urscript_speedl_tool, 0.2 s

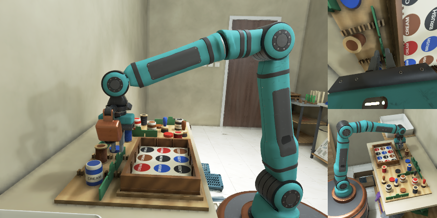R -152 279 648, 0 100 0, 100 0 -4, 17. Camera 366, 1 21 98, 100 -3 0

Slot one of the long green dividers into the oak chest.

speedl(in_tool([-0.001, 0.000, 0.117, 0.00, 0.00, 0.00]), a=5)
rq_move(217)
